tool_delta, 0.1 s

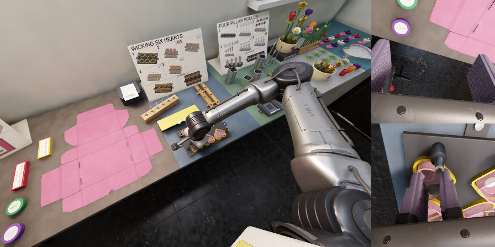R 44 582 252, 0 100 0, -67 0 74, 17. L -603 361 49, 0 100 0, 79 0 61, 94. Camera 1404, 0 85 53, 100 0 0

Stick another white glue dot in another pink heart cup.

R500500500500500500508 L500500500
